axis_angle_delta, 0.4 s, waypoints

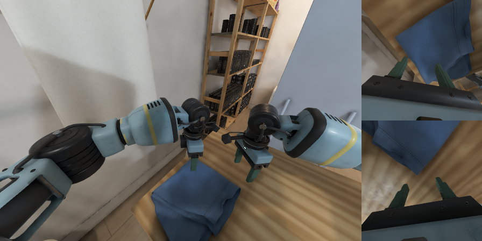R 503 -227 401, -1 -1 -100, 99 11 -1, 70. L 547 -42 400, 0 0 -100, -100 -9 0, 70. Base. Head 0 32. Camera 222 0 778, 85 0 -52, 0 -100 0

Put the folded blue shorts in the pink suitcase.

right position: 7.7 10.6 -1.6; rotation: -0.05 0.12 0.99 26.6
left position: -4.5 7.3 -1.7; rotation: -0.07 0.13 0.99 26.8
base: 0.0 0.0 0.0
head: 0.1 0.0
